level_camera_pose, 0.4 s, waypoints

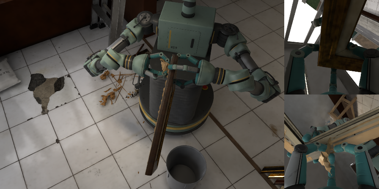R 98 755 676, 96 1 -27, 26 20 94, 18, tips 0 -18 133, 13 7 133, -16 9 133. L 104 683 627, -97 -1 26, -12 91 -41, 76, tips 0 51 146, 35 -21 146, -43 -16 146. Camera 1713, -1 81 59, 100 1 0
R525689419596501473526520594018t500500500i500500500m500500500 L526671407403499526488591459076t500500500i500500500m500500500

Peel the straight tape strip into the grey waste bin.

R525689419596501473526520594004t500507500i493496500m507497499 L526670407403498526487590458061t500461489i459526477m550520476
